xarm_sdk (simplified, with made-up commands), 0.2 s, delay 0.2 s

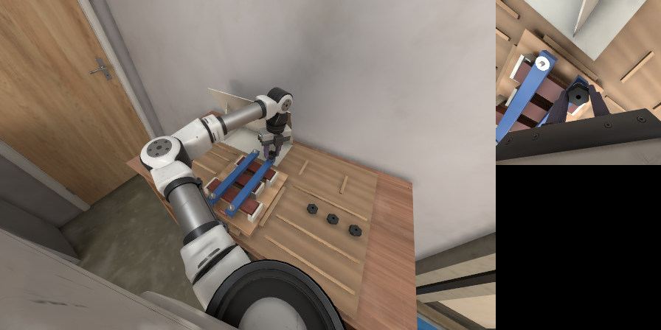R 749 93 136, 0 0 -100, 60 -80 0, 37. Base. Camera 247 26 590, 66 22 -72, 32 -95 0
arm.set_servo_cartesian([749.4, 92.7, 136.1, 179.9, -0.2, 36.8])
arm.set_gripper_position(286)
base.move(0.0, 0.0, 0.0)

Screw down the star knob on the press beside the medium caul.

arm.set_servo_cartesian([748.4, 92.4, 136.1, 180.4, 0.0, -11.7])
arm.set_gripper_position(216)
base.move(0.0, 0.1, 0.0)
